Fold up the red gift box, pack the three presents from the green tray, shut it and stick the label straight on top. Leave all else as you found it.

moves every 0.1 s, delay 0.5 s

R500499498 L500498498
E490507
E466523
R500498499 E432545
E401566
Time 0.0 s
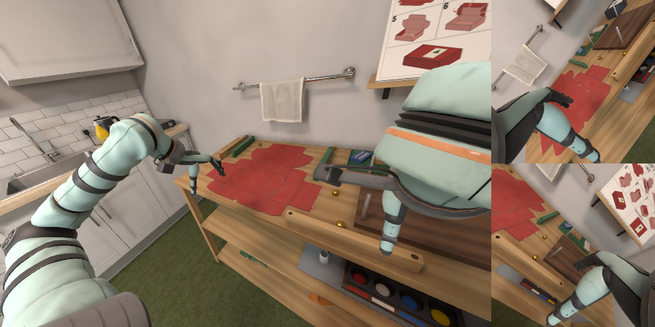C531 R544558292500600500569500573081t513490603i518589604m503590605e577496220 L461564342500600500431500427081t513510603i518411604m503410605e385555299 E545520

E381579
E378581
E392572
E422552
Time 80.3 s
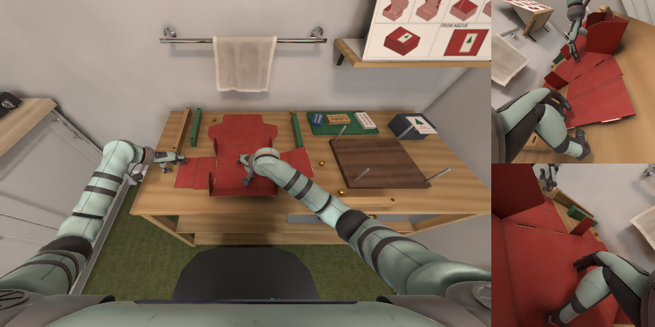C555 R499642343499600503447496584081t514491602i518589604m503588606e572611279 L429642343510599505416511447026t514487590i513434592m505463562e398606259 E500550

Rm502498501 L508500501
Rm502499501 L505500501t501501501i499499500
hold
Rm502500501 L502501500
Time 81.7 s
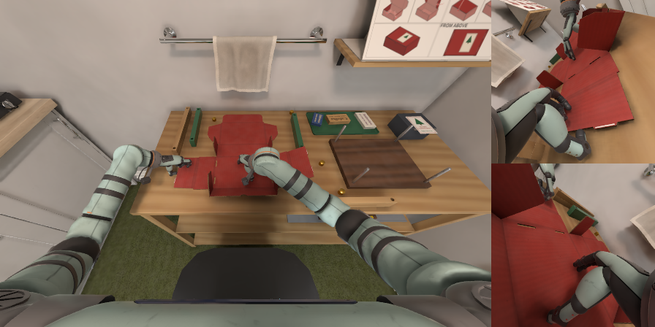C555 R499642343499600503447497585081t514492603i518589604m504588605e571611279 L432646344512599507416514448026t514487591i513433592m505463562e401609259 E500550

L505499501
L504497501
Rm502503500 L504494501
L504491501
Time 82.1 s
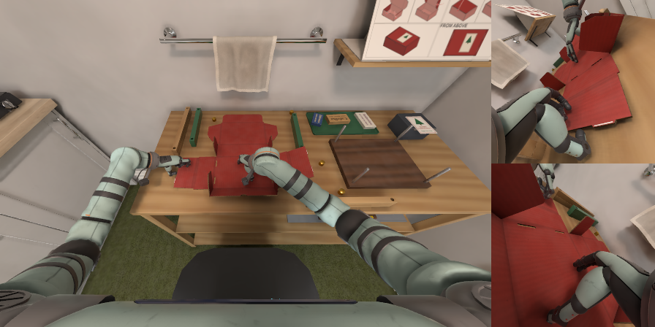C555 R499642343499600503447497585081t514492603i518589604m504589605e571611279 L432645344516598510416518448027t513488591i513433592m505463562e401609258 E500550

L504486501t502498499
L506482501
Rm502504500 L508478501500497501500
L510473502499495501500t502498499e497497502
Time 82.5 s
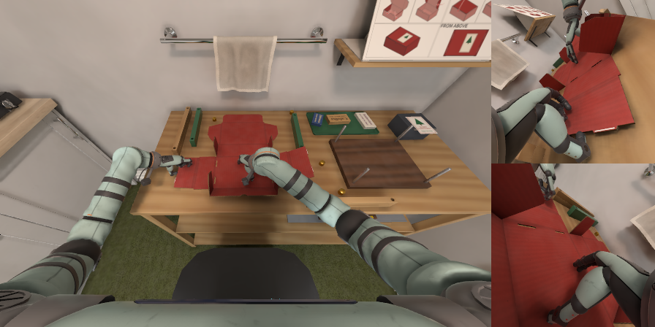C555 R499642343499600503447497585081t513492603i518589604m503588606e572611279 L434645344516598509416518448028t512489591i513433592m505463562e402610258 E500550

L513470502499493500500
Rt503502500m502505500 L516470502500493500500t502498499
L519470502500493500500t502498499
L521472502500492500500
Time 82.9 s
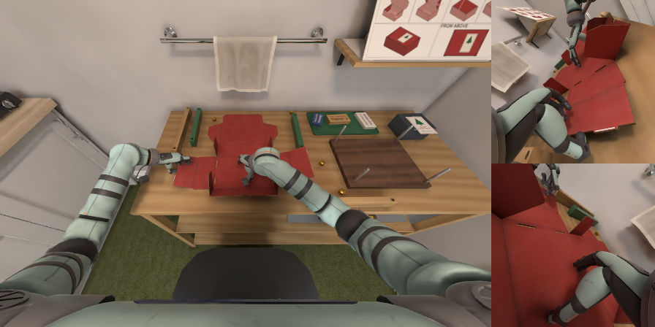C555 R499642342499600503447497585081t513492603i518589604m503588605e571611279 L435640344516598510416519448028t512489591i513433592m505463562e400608259 E500550

L524475503500492500500t502499500
L526478502500493499500
Rm502505501 L526482502500494499500e511501511
L523487502500494500500t501500500e512503510
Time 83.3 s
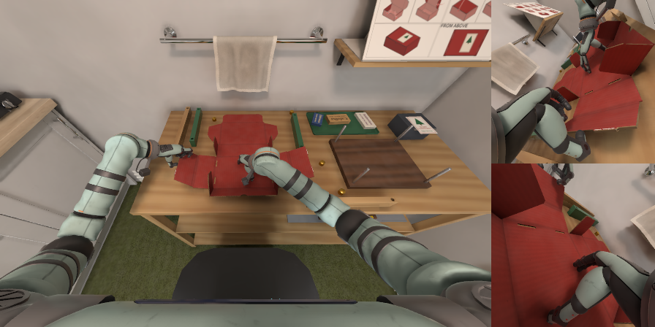C555 R499642342499600503447497585081t514492602i518589604m503589605e571611279 L440626344513599510422517440027t513488590i513433592m505463562e398606261 E500550

L514493502
L505498501
Lt499500500
Rm500500501 Lt499501500
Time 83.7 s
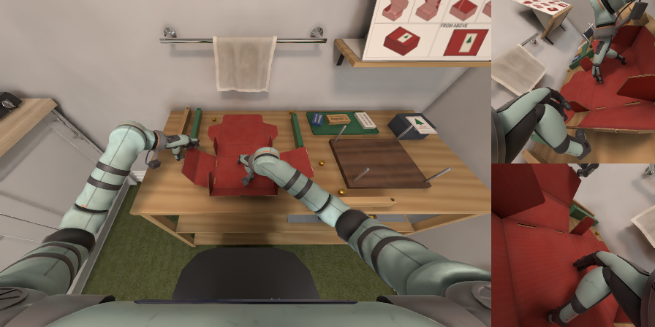C555 R499643342499600502447497585081t514492602i518589604m504589605e571611279 L449617345512599512428517433026t514487590i513433592m505463562e399604265 E500550

Rm500499500
Rm499498500
Rm499497500
Rm499496501
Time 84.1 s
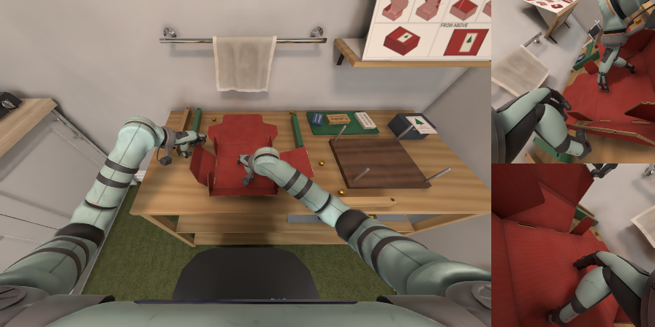C555 R499642342499600502447497585081t514492602i518589604m505593605e571611279 L455614346512599512432517429026t515487590i513433592m505463562e402605268 E500550

Rm499495501
hold
Rm499494502
Rm499493502
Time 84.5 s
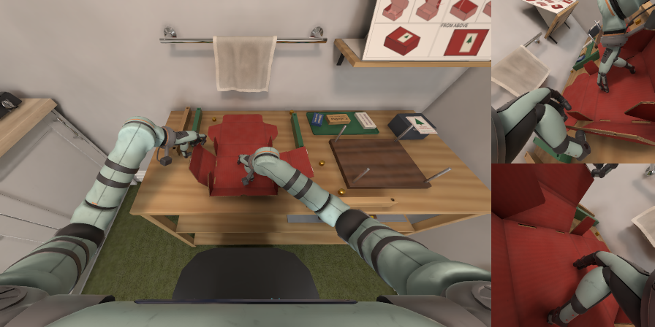C555 R499643342499600502446498584081t513492602i518589604m505594605e571611279 L456614346512599513432517429027t513488590i513433592m505463562e402605268 E500550

hold
Rm499492502
Rm499491502
hold
Rm499490503
Lt501499501
Rm499489503
Rm499488503
Lt502499500
Rm499487502
hold
Rm499486502
Lt500500499
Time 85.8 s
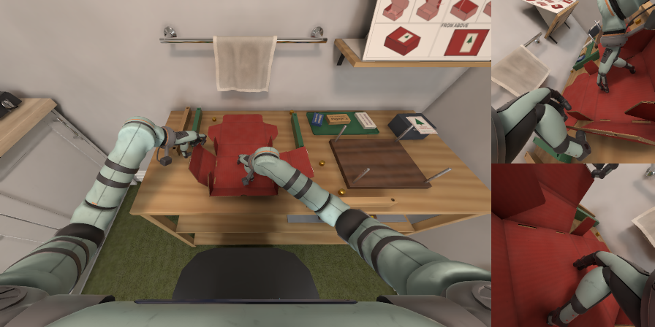C555 R499643342499600502446497584081t513491602i518589604m504593605e571610279 L456614346512599512432517429027t514488591i513433592m505463562e402605267 E500550

Rm499486502
Rm499485502 Lt498500500
Lt499501502i500499503m500500502
Lt501505508i500492510m500498515
Rm499485502 Lt500512513i502484513m499485533
Lt499519511i504483509m498458539
Lt498517506i505487503m499453529
